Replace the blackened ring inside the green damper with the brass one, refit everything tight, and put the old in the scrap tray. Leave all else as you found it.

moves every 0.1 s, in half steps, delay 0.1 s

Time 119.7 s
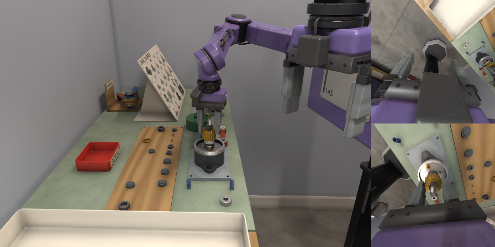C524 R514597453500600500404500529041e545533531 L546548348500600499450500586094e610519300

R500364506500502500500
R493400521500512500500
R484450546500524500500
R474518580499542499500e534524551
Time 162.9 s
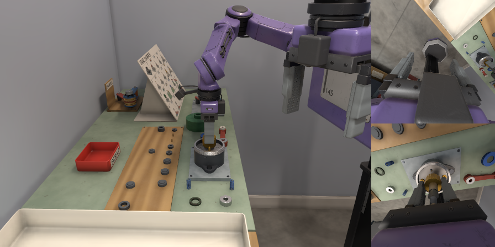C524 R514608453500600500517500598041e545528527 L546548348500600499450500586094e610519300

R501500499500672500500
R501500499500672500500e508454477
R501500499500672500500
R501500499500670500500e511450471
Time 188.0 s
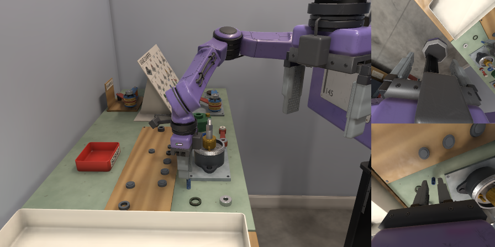C524 R495619422500600500525500597025e531542495 L546548348500600499450500586094e610519300

R500546500
R500532500
hold
R500506500500500500475
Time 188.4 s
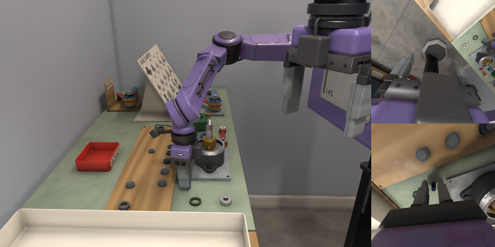C524 R495626422500600500525500597025e531545493 L546548347500600500450500586094e610519300

hold
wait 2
R500498500
R501486501
R501468501500496500500e502492513
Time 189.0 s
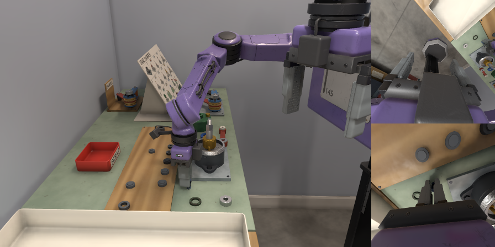C524 R495627422500600500525500597011e531545493 L546548348500600499450500586094e610519300

R507434510500484500500
R515400519500464500500
R528370535500436500500
R540356551500408500500e519444579
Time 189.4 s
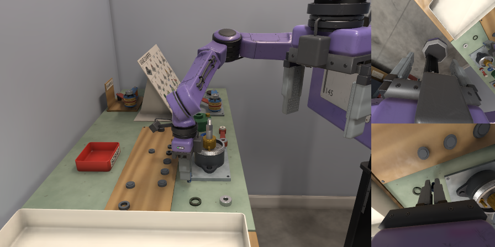C524 R496617423500600500516500599011e531540498 L546548347500600500450500586094e610519300

R551364565500382500500e524458589
R557384573501366499500e528478595
R559418578501360499500e528498590
R557450576501362499500
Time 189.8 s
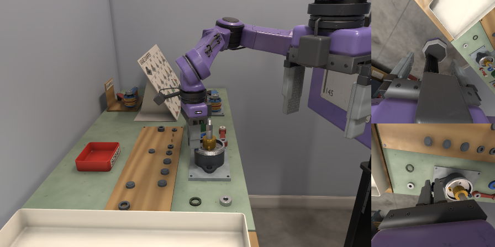C524 R503599431499600499467500594011e534535509 L546548347500600500450500586094e610519300

R548476565501382499500
R540494551501406499500
R526512533501438499500
R516528518501464499500
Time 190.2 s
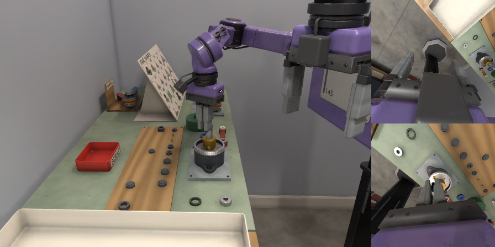C524 R511592441500600499416500555011e539537521 L546548348500600500450500586094e610519300

R506530508
R501524501
hold
R500506500
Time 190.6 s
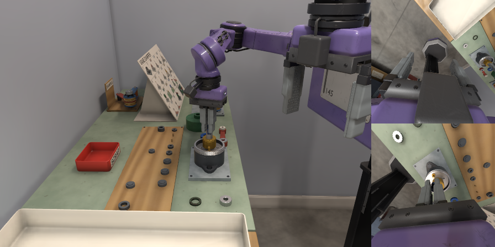C524 R512597443500600500409500541011e539540523 L546548347500600500450500586094e610519300

hold
hold
hold
R500506500
R501514499
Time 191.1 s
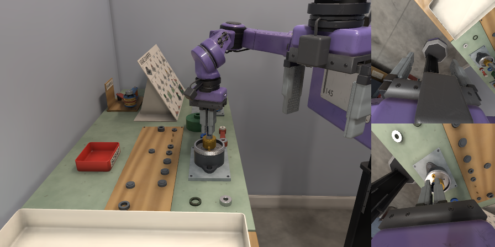C524 R512597443500600500409500541011e539540523 L546548348500600499450500586094e610519300

R500528497e496524496
R500542497e496530496
R500552497
R499556499
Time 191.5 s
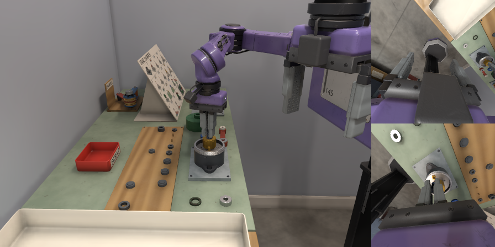C524 R512601443501600500409500541011e539544522 L546548348500600499450500586094e610519300

R500548500
R500540500
R501528501
R501532501
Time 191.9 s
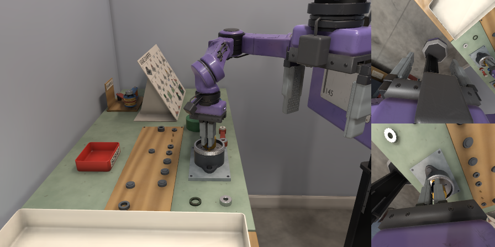C524 R512607443500600500409500541011e538546522 L546548348500600499450500586094e610519300

hold
hold
R502526504
hold
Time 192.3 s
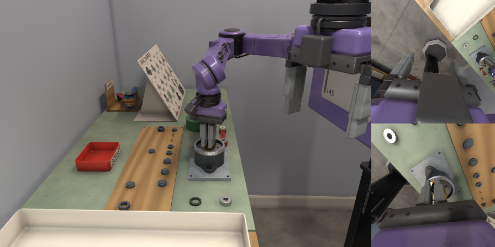C524 R512607442499600500409499541011e538546522 L546548347500600500450500586094e610519300

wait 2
R502522504
R502518504
R502508504
R502500504
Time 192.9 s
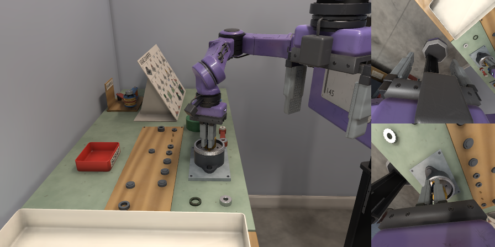C524 R512608442499600500409499541011e538546522 L546548347500600500450500586094e610519300

R502490504
R500484503
R501480501
R500480500
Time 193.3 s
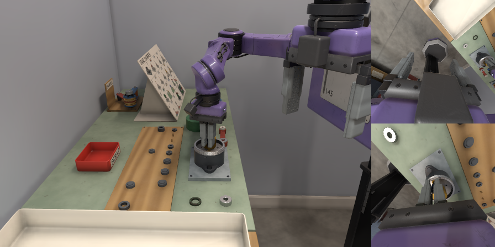C524 R512607443500600500409500541010e539545522 L546548348500600499450500586094e610519300

hold
R500492500
hold
hold
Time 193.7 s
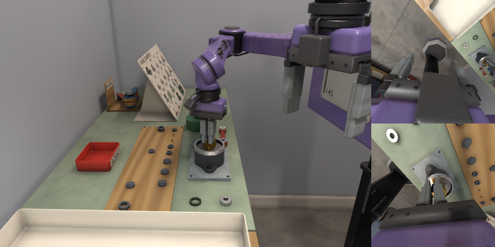C524 R512604443500600500409500541010e539544522 L546548347500600500450500586094e610519300

hold
R500502500496500502500
R500504500493500504500
R500508503489500506500
R501508501486500506500e513524527
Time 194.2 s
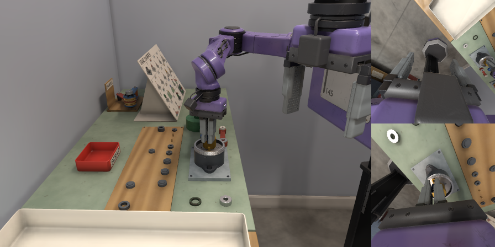C524 R512604443500600499409500541010e539544523 L546548347500600500450500586094e610519300

R500510503487500505500
R500510500490500505500
R500512500
R500510500
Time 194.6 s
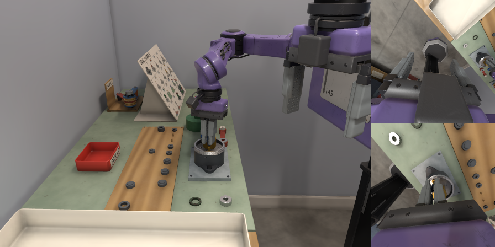C524 R512606443496600492409500541010e541548527 L546548348500600500450500586094e610519300

R501510499
R500510500
R500510500
hold
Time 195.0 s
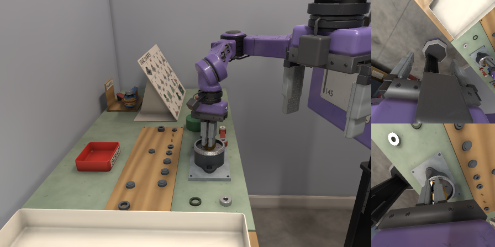C524 R512607443496600491409500541010e541548527 L546548347500600500450500586094e610519300

hold
R500502500
hold
hold
R500504500
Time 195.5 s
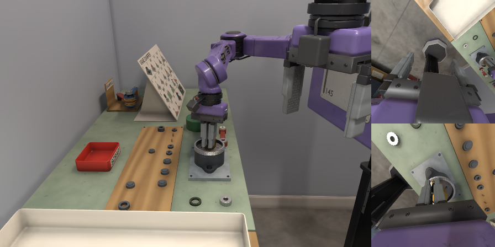C524 R512608443496600492409500541010e541549527 L546548348500600499450500586094e610519300

R500506500
R501508501
R501510501
R501510501
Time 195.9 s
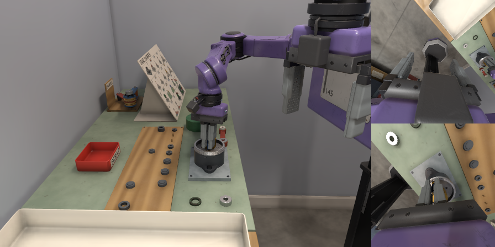C524 R512609443496600492409500541010e541549527 L546548348500600499450500586094e610519300

R500510500
hold
R500504500
hold
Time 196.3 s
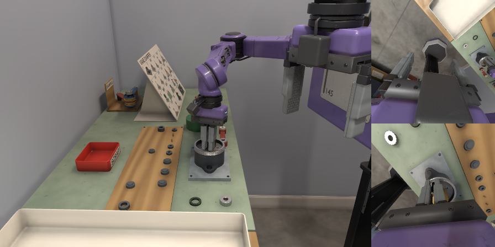C524 R512611443496600491409500541010e541549527 L546548348500600499450500586094e610519300

hold
R501500501500500500514
hold
hold
hold
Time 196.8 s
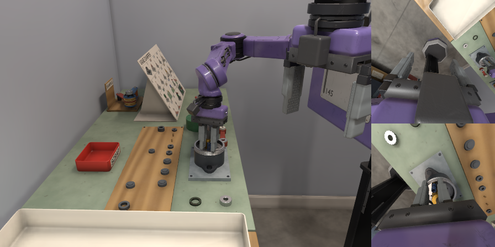C524 R513611443496600491409500541024e541550527 L546548348500600499450500586094e610519300

R500498500501500499500
R500484503510500495500
R502462504518500492500
R502424504518500492500
